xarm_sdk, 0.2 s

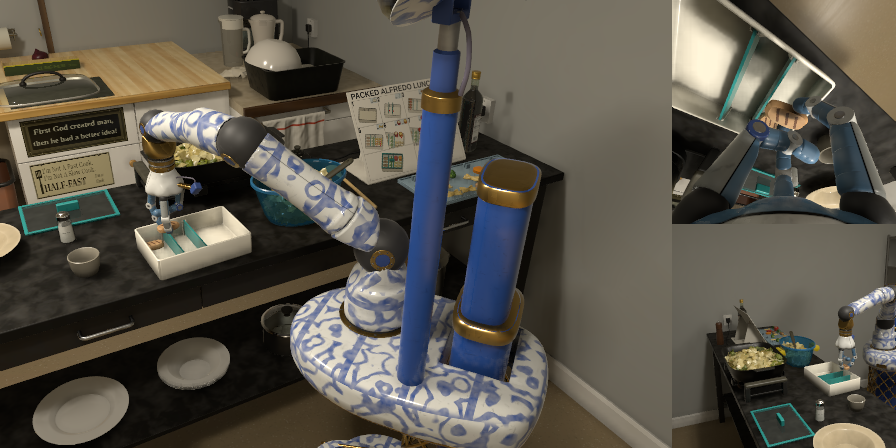R 615 -47 948, 0 0 -100, 51 86 0, 33, tips 0 28 102, 18 10 147, -22 11 148. Base. Camera -238 988 1690, 32 -81 -50, -92 -38 2
arm.set_servo_cartesian([615.5, -46.8, 947.6, -179.8, -0.2, 149.3])
arm.set_gripper_position(199)
arm.move_thumb(0.0, 28.3, 101.8)
arm.move_index(18.5, 9.8, 147.5)
arm.move_middle(-21.9, 11.4, 148.4)
base.move(0.0, 0.0, 0.0)

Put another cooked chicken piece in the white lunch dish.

arm.set_servo_cartesian([623.0, -38.2, 919.3, -180.5, 0.1, 144.3])
arm.set_gripper_position(110)
arm.move_thumb(0.0, 28.2, 101.8)
arm.move_index(14.7, 9.3, 146.0)
arm.move_middle(-18.3, 10.3, 147.6)
base.move(0.0, 0.1, 0.0)
